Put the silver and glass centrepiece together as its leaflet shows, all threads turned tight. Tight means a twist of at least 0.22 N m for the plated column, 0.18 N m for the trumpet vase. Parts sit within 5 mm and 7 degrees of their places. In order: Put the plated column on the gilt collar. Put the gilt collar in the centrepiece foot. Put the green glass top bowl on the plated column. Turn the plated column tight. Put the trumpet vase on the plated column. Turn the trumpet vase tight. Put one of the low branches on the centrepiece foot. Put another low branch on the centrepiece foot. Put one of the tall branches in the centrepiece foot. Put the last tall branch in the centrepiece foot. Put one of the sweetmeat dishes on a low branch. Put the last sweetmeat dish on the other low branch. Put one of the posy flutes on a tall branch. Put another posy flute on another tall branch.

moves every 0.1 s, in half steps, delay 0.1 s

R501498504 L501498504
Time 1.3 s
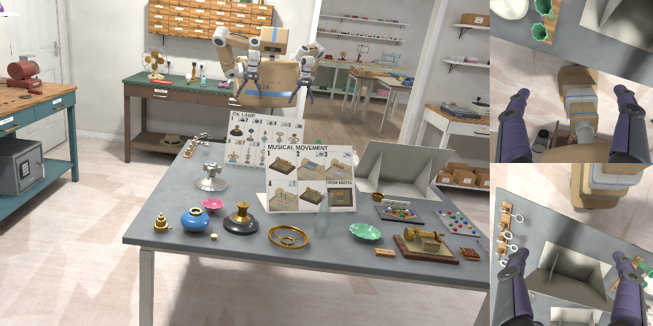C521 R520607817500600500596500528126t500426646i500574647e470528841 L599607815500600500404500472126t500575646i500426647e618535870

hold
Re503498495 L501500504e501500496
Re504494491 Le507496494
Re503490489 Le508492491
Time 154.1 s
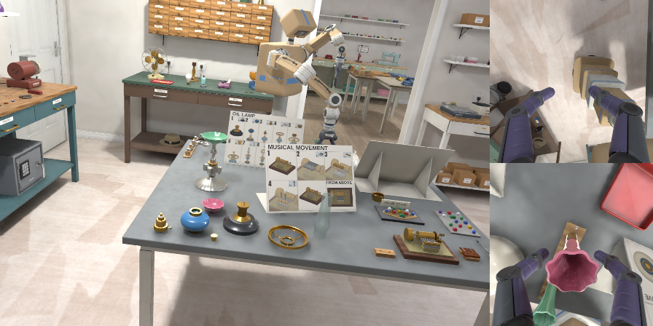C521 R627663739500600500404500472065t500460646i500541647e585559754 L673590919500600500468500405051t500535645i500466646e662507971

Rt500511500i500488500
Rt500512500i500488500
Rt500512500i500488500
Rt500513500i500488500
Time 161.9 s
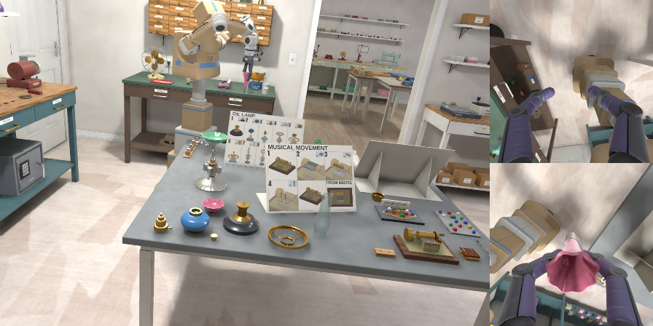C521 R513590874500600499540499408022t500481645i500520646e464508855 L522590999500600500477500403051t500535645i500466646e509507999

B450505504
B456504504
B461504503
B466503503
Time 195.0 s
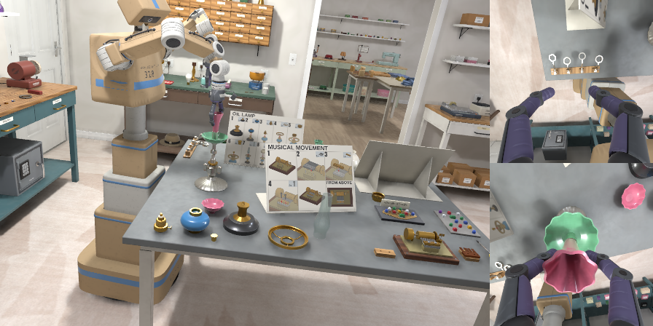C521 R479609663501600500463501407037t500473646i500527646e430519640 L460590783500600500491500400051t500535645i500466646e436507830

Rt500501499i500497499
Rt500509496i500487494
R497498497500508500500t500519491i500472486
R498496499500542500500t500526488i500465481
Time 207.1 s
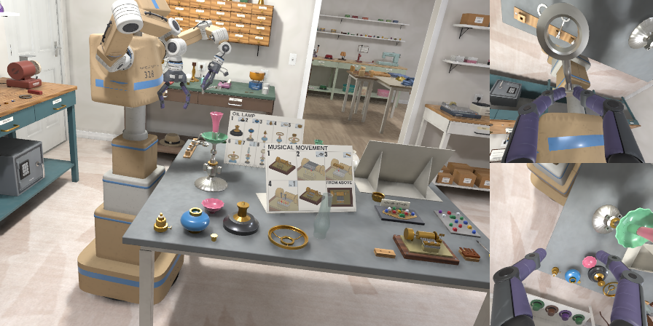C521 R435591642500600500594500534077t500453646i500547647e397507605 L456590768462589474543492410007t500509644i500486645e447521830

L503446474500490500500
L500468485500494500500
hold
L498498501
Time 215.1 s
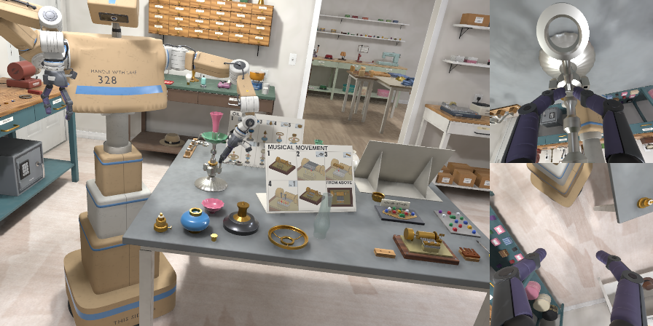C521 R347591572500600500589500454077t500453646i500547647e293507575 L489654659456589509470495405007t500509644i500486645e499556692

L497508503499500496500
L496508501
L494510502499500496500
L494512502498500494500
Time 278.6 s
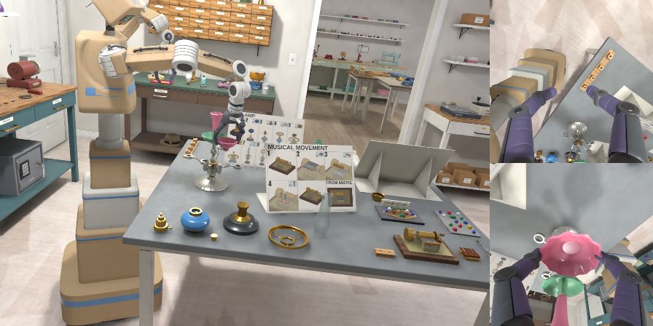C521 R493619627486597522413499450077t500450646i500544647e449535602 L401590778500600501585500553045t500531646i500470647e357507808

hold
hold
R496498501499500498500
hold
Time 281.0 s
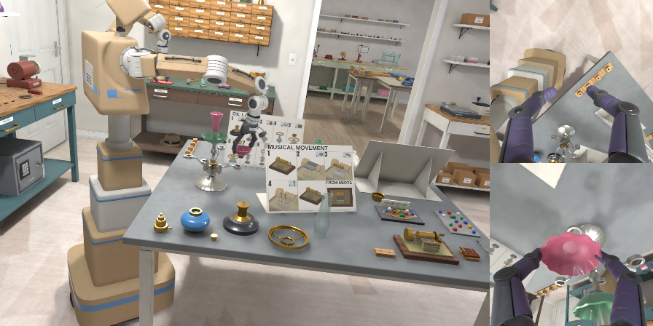C521 R511636653482596519427500431077t500450646i500544647e475547620 L395590785500600500574500567045t500531646i500470647e346507806

R488502501
hold
hold
hold
hold
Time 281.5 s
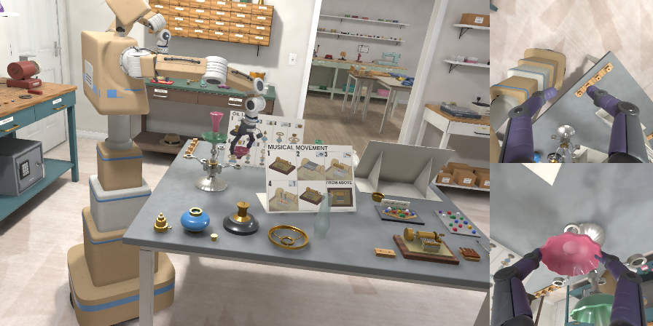C521 R509637654482596519427500431077t500450646i500544647e475547618 L395590785500600500574500567045t500531646i500470647e346507806

hold
R496498501
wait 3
R496508499501500502500
R496520499
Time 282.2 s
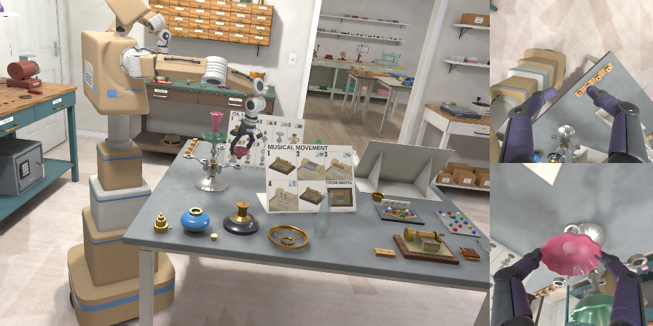C521 R509638654482596519427500431077t500450646i500544647e475547618 L395590785500600500574500567045t500531646i500470647e346507806

R498526499501500502500
R497524497501502504500
R498520499
R496516499
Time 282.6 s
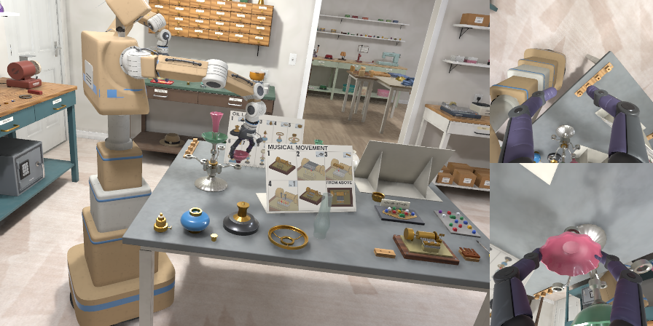C521 R509643654480596520427499432077t500450646i500544647e475551621 L395590785500600500574500567045t500531646i500470647e346507806

R498512499
R498510499
R496508499
R494508500
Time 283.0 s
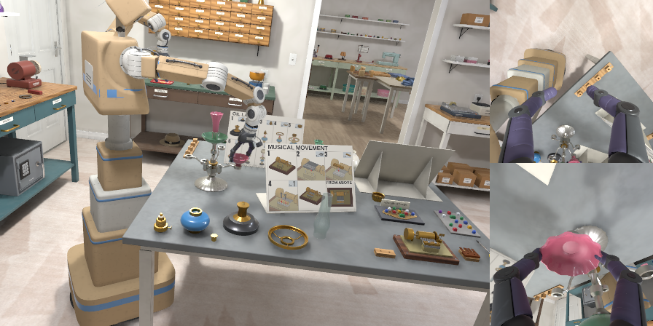C521 R509647654479596520427499432077t500450646i500544647e475554622 L395590785500600500574500567045t500531646i500470647e346507806

R494508500
R496508501
hold
hold
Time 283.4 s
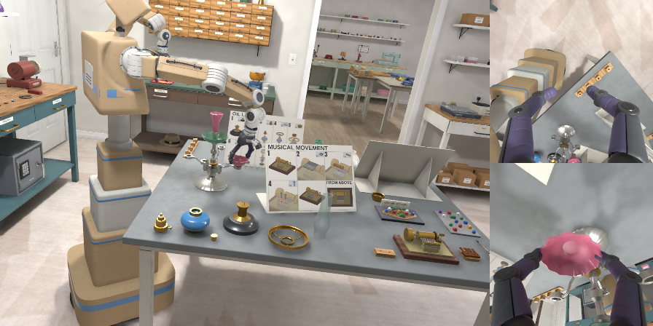C521 R509649654479596520427499432077t500450646i500544647e475555622 L395590785500600500574500567045t500531646i500470647e346507806

R496496499
hold
Rt500505500i500491499
Rt500502500i500497500
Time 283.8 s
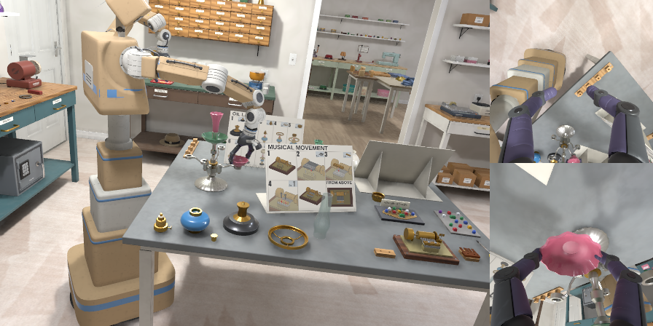C521 R509649654479596520427499432077t500450646i500544647e475556622 L395590785500600500574500567045t500531646i500470647e346507806

R496498499501502502500t500499500i500501500
Rt500497500i500503500
R496496499500500500500t500495500i500505500
R498488499t500483500i500519500
R501476496499498498500t500487500
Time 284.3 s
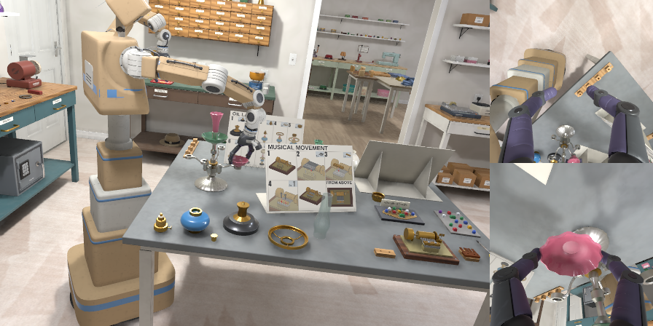C521 R509649654479596520426498432084t500447646i500547647e475556623 L395590785500600500574500567045t500531646i500470647e346507806

R502464493i500512499
R501454489t500500499
R495434489499500498500i500501500
R484418488497500497500t500501500
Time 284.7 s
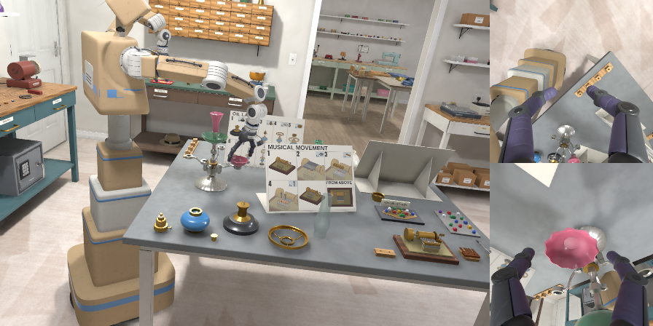C521 R510643652480596520427499432113t500434646i500564646e475552621 L395590785500600500574500567045t500531646i500470647e346507806

R471408492494500495500
R458404498492500494500
R445402504492500494500e479438458
R438406510492500494500e477432471
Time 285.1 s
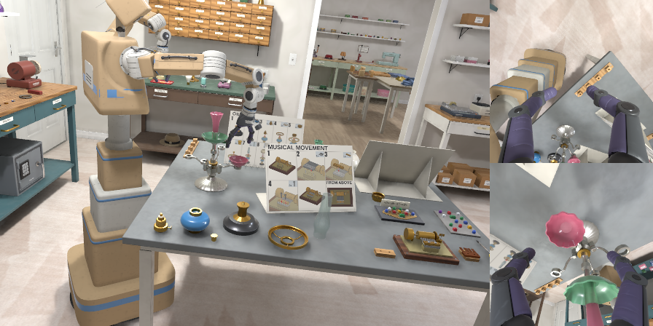C521 R505625651484597517427500432113t500435646i500564647e473540610 L395590785500600500574500567045t500531646i500470647e346507806

R436412517492500494500e477434486
R434416523490500495500e479436498
R432416530490500495500e478432511
R431418535490500495500e475428520
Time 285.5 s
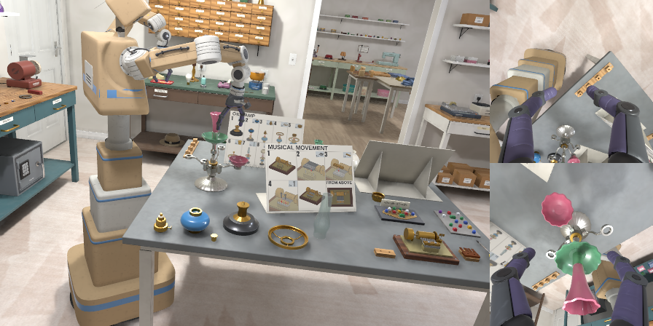C521 R493607653490599512427500432112t500435646i500564647e467526604 L395590785500600500574500567045t500531646i500470647e346507806

R428424533492500494500e474434524
R425424535492500494500e466428527
R419430528492500494500e466434527
R417436522490500495500e463440523
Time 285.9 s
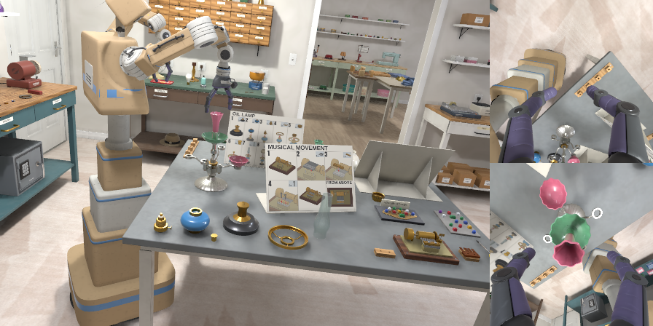C521 R479591660496600506427501432112t500435646i500564647e461512606 L395590785500600500574500567045t500531646i500470647e347507806

R429452513493500496500e466452518
R443468506496500499500e472466512
R467482501
hold
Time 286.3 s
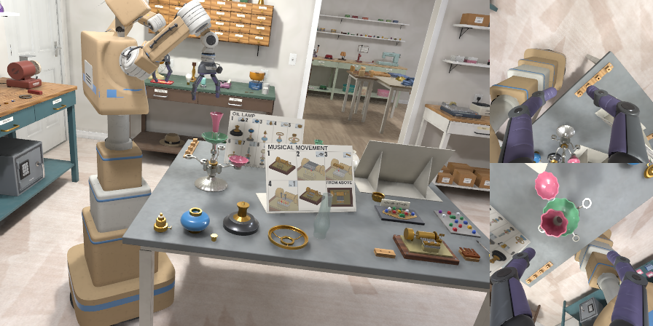C521 R465581663501600501426501432112t500435646i500564647e453501609 L395590785500600500574500567045t500531646i500470647e347507806

hold
hold
R496498499
hold
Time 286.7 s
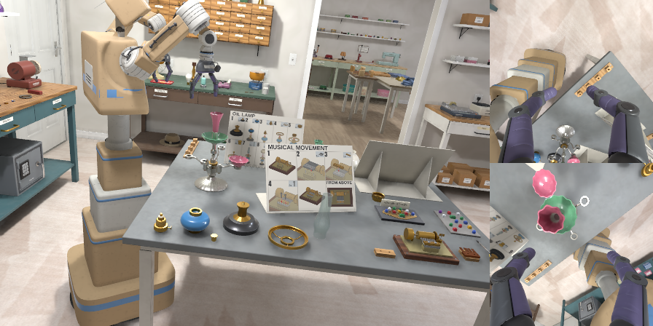C521 R464580663500600500426500432112t500435646i500564647e453501609 L395590785500600500574500567045t500531646i500470647e347507806

hold
B499503498
B498507495
B498510492
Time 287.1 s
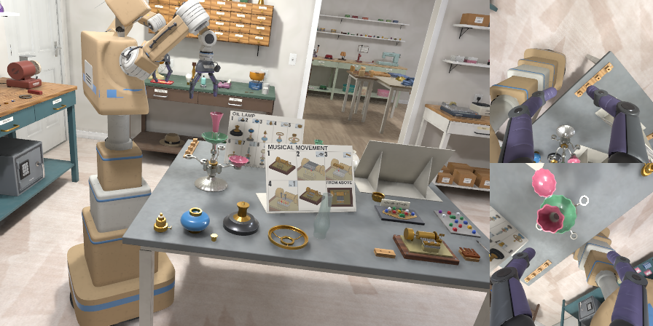C521 R463580663500600501426500432112t500435646i500564647e452501609 L395590785500600501574500567045t500531646i500470647e346507807

L494498502 B497513490
B496517487
B495521484
B495524482
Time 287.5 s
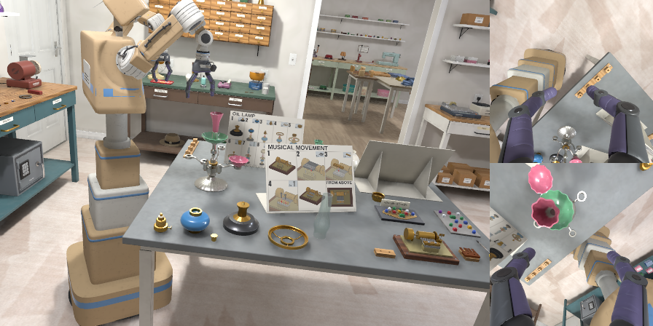C521 R459580664500600501424500435112t500435646i500564647e446501610 L394590788500600501576500565045t500531646i500470647e346507811

B494527480
B493531476
B492533474
B492536472
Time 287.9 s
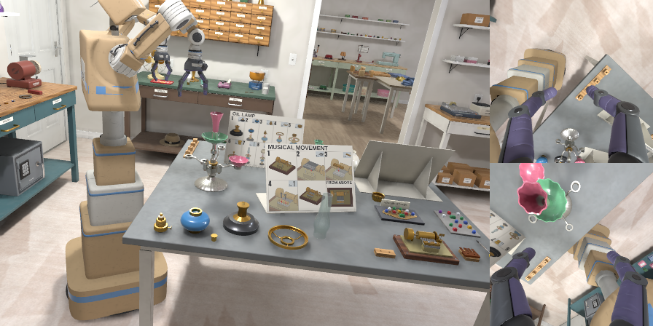C521 R450580667500600501421500439112t500435646i500564647e434501614 L392590795500600501580500560045t500531646i500470647e346507821

B491540469
B491543467
B490545466
B489548463
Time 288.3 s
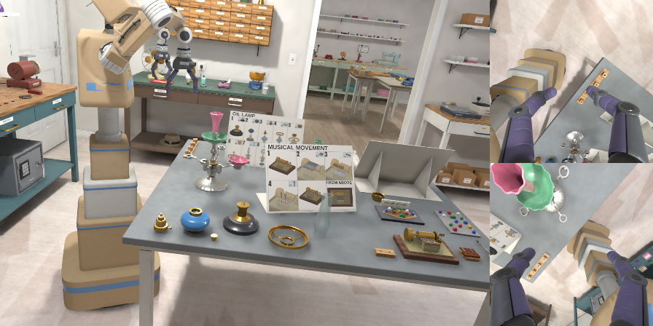C521 R437580672500600501416500446112t500435646i500564647e417501621 L391590804500600501585500553045t500531646i500470647e347507834

B489551461
B489552460
B488556457
B488558456
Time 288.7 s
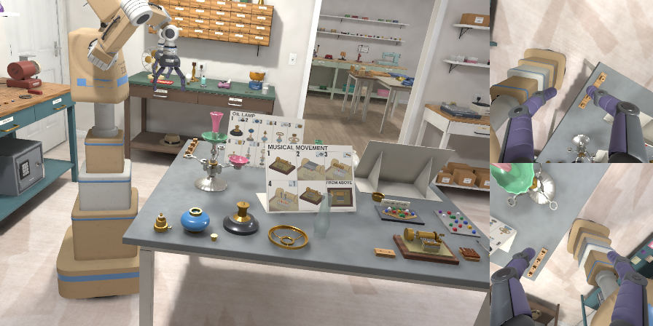C521 R421580680500600501410500456112t500435646i500564647e396501632 L390590817500600501590500543045t500531646i500470647e350507851

B488559455
B488561454
B487563452
B487563452
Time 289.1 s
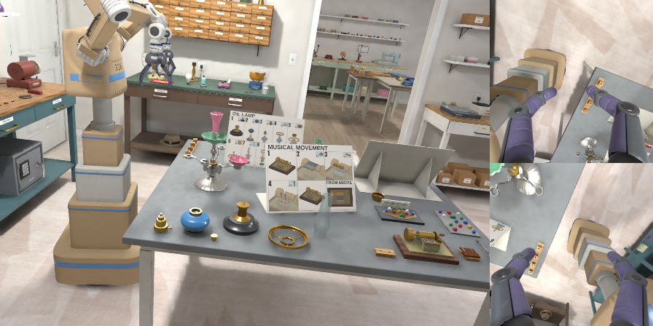C521 R404580692500600501405500468112t500435646i500564647e372501648 L391590832500600501595500531045t500531646i500470647e356507871

B487566449
B487565450
B486567449
B486568448
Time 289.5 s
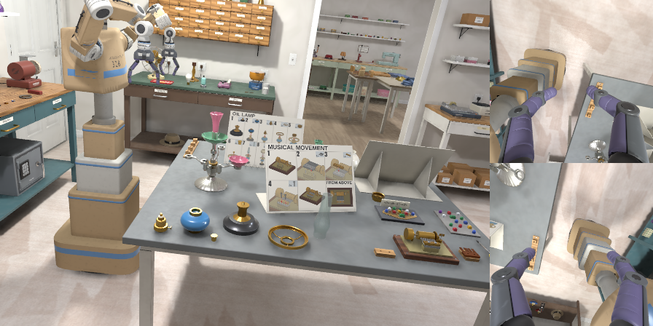C521 R387580708500600501402500482112t500435646i500564647e349501668 L394590848500600501599500517045t500531646i500470647e365507892

B486569447
B487569448
B486569447
B486569447
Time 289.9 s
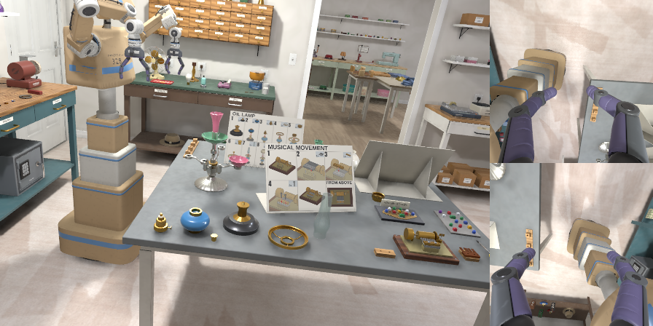C521 R371580727500600501400500498112t500435646i500564647e328501693 L400590864500600501600500502045t500531646i500470647e378507912

B486568448
B487569447
B487567449
B486567449
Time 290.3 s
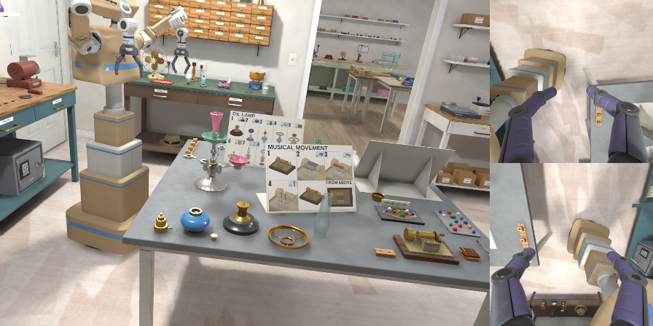C521 R359580748500600500401500513112t500435646i500564647e311501721 L408590879500600501599500486045t500531646i500470647e394507930

B486567449
B487564452
B487563452
B488561453
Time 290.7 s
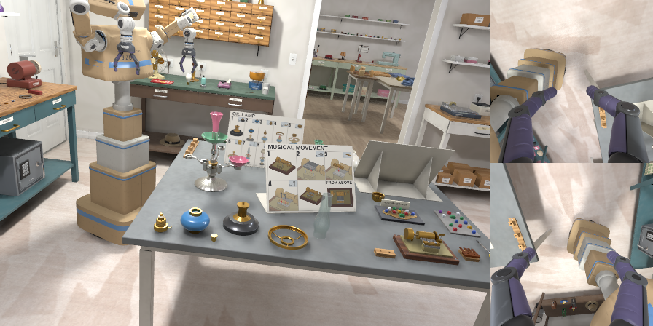C521 R351580770500600500404500527112t500435646i500564647e299501751 L419590892500600501596500472045t500531646i500470647e412507945

B488561453
B488558455
B488556457
B489554459
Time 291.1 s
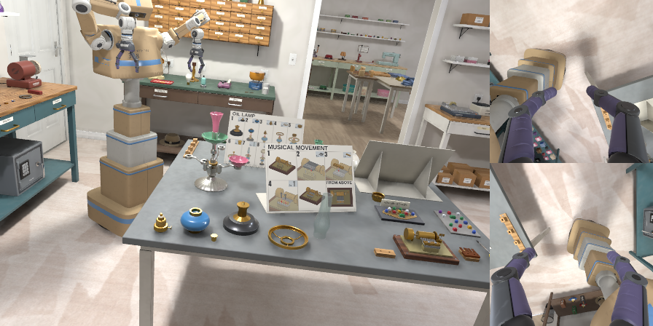C521 R346580791500600500408500540112t500435646i500564647e292501779 L430590903500600501591500459045t500531646i500470647e430507955

B489553460
B489550462
B490547464
B491544466
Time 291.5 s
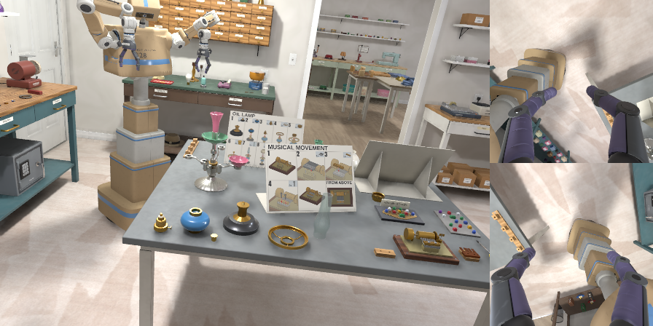C521 R344580810500600500414500551112t500435646i500564647e289501804 L441590911500600500586500449045t500531646i500470647e447507963

B491541469
B491539470
B492535473
B493533475
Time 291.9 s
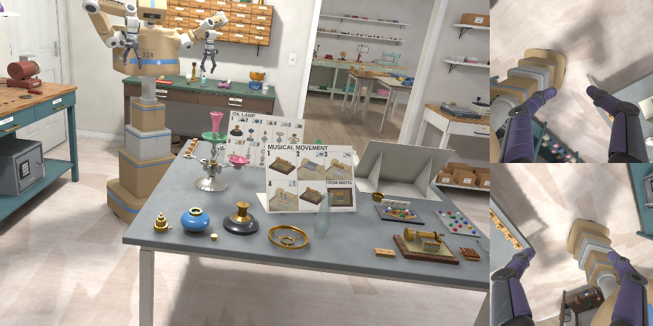C521 R344580825500600500419500559112t500435646i500564647e289501824 L450590916500600500581500441045t500531646i500470647e461507968

B494529478
B494526480
B495522482
B495519485
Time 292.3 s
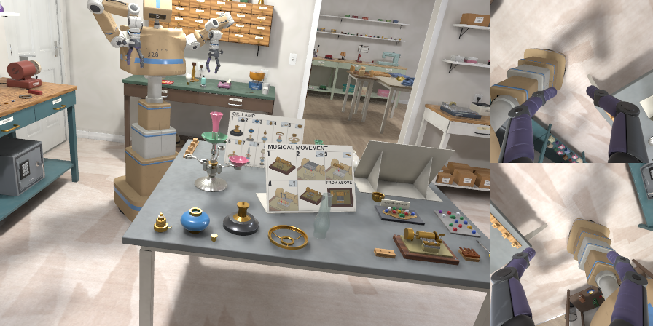C521 R345580835500600500423500564112t500435646i500564647e290501838 L457590920500600500576500435045t500531646i500470647e471507970

B496516488
B497513491
B498509493
B499505496
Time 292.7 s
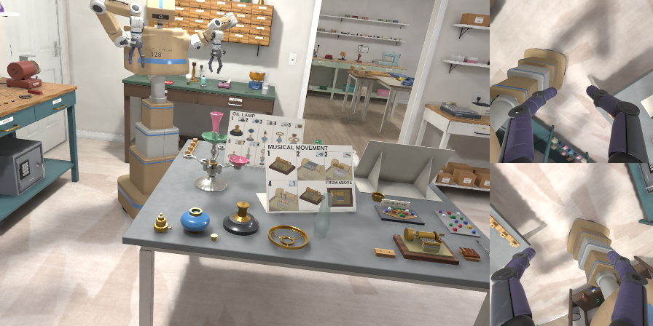C521 R346580841500600500425500567112t500435646i500564647e291501846 L460590921500600500574500433045t500531646i500470647e477507971

hold
B501503499
B502505498
B504509497
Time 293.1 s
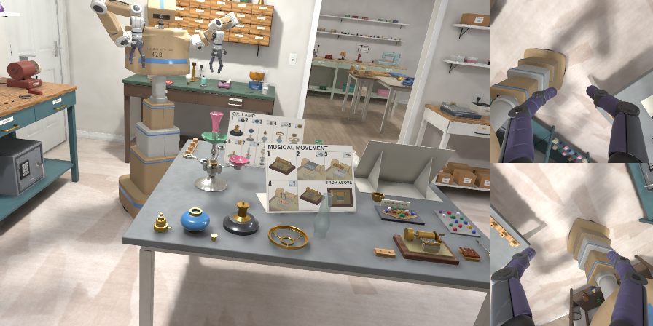C521 R346580842501600500426500567112t500435646i500564647e291501848 L461590921500600500573500432045t500531646i500470647e479507971

B506513495
B508517494
B509520493
B511523492
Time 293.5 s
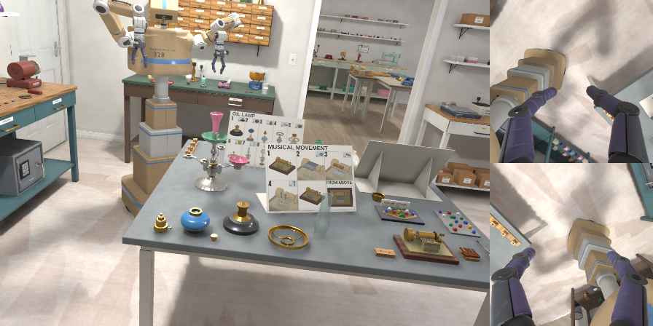C521 R350580843501600500427500568112t500435646i500564647e296501850 L466590921501600500572500431045t500531646i500470647e485507971

B512527490
B514531489
B516534488
B517537487
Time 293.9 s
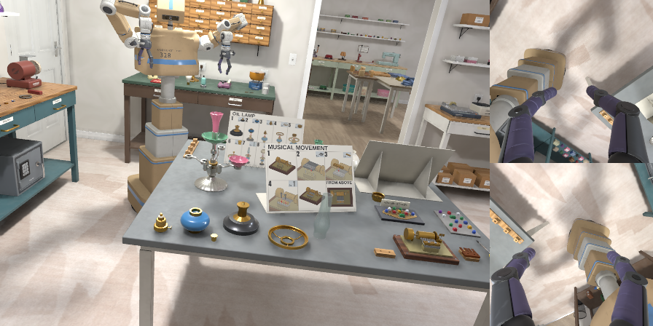C521 R359580846501600500429500570112t500435646i500564647e305501854 L478590920501600500571500429045t500531646i500470647e497507969

B518541486
B520544484
B521546484
B523549483
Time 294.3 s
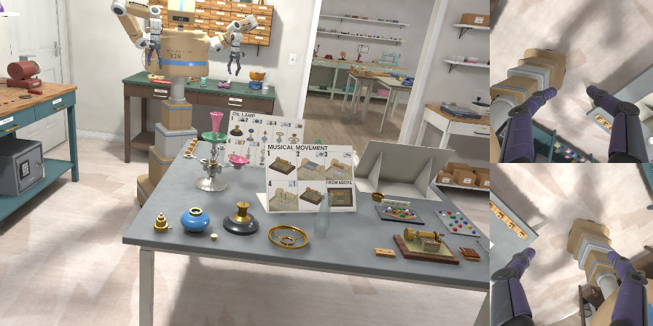C521 R373580849501600500432500573112t500435646i500564647e319501859 L495590918501600500568500426045t500531646i500470647e516507967

B524552482
B525555480
B526557479
B527558479
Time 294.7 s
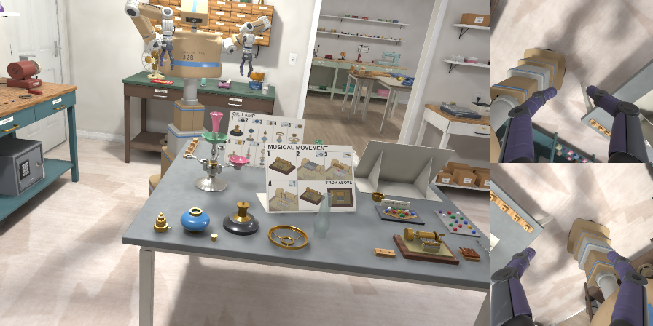C521 R392580852501600500436500577112t500435646i500564647e338501865 L517590915501600500564500423045t500531646i500470647e541507962

B529561479
B529561478
B530564477
B531567476
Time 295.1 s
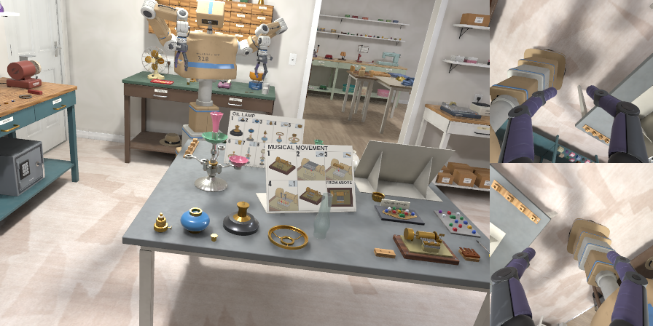C521 R413580854501600500441500580112t500435646i500564647e361501871 L542590909500600500559500419045t500531646i500470647e569507955

B531567477
B533570475
B533569475
B533570475
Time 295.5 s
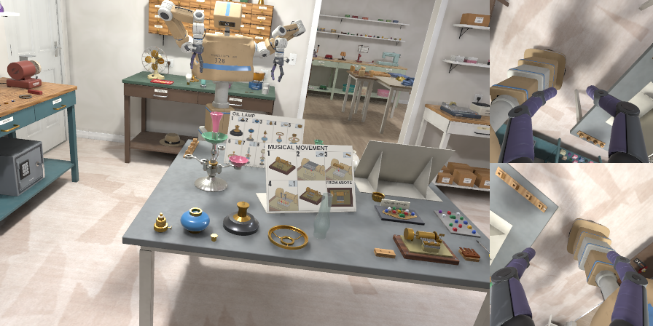C521 R438580856501600500446500584112t500435646i500564647e386501875 L570590901501600500553500415045t500531646i500470647e600507945

B533570475
B534573474
B534572474
B534572475
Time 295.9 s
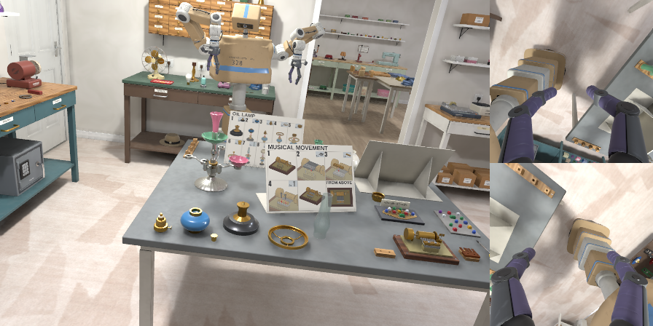C521 R463580855501600500453500588112t500435646i500564647e414501878 L598590891501600500546500411045t500531646i500470647e632507932

B534572475
B533570475
B533571474
B533570475
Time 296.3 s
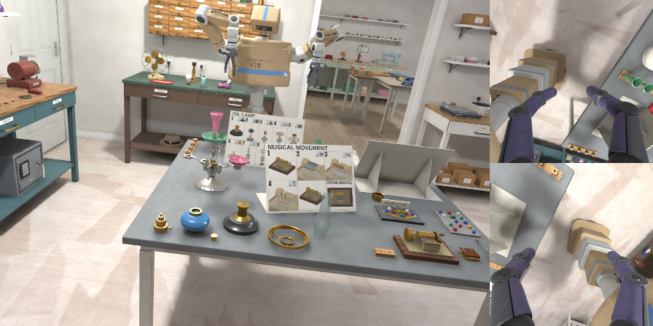C521 R490580852500600500460500591112t500435646i500564647e442501879 L627590878500600500540500408045t500531646i500470647e663507916

B533571475
B531568476
B531567476
B531565476
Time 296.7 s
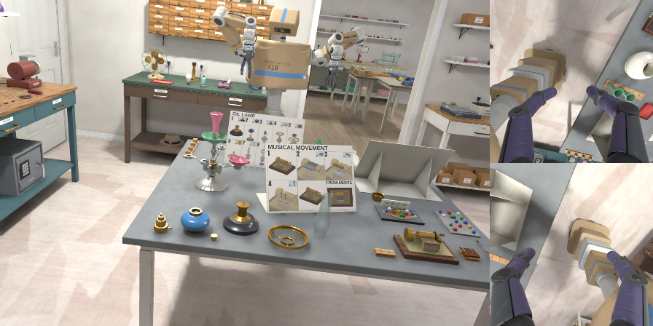C521 R515580848500600500466500594112t500435646i500564647e469501878 L654590863500600500533500406045t500531646i500470647e692507899

B530564477
B529562478
B528561479
B528559479
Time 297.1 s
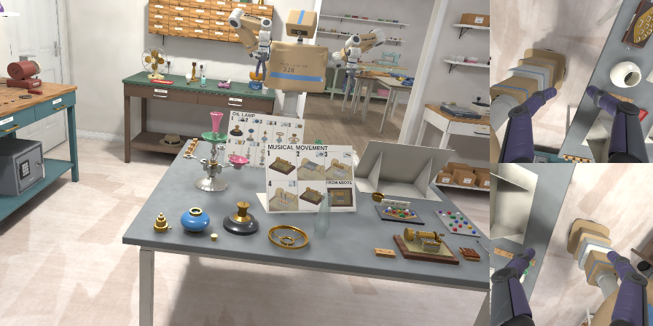C521 R537580842501600500473500596112t500435646i500564647e493501876 L677590848500600500526500404045t500531646i500470647e718507882

B527557480
B525554481
B524551481
B523549482
